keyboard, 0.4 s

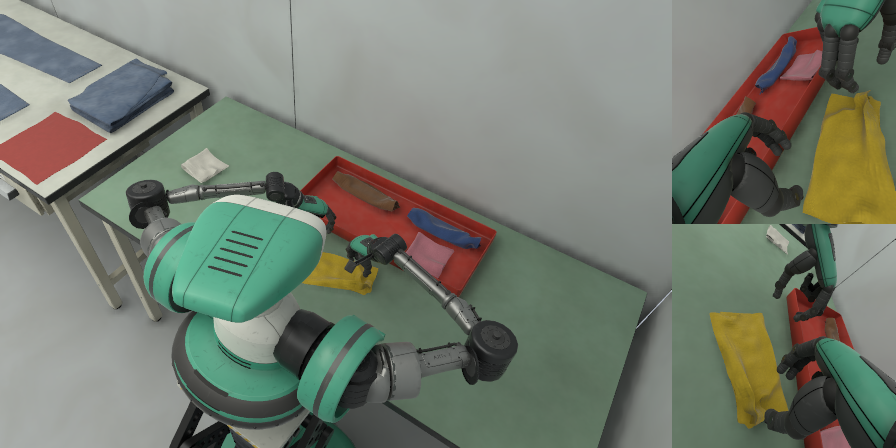R 97 1157 850, 3 100 4, -49 -2 87, 46, tips 15 16 125, 23 77 125, 6 78 125, -10 40 66, -22 39 60. L -24 1160 977, 6 99 -9, -93 3 -36, 46, tips 15 -16 124, 24 -77 125, 7 -77 125, -10 -40 66, -21 -39 60. Base. Camera 1274, 2 76 65, 100 -3 0

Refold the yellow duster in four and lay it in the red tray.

R> a17 w6 q12 l2 L> d17 r1 w7 i2 e12 j1 x1
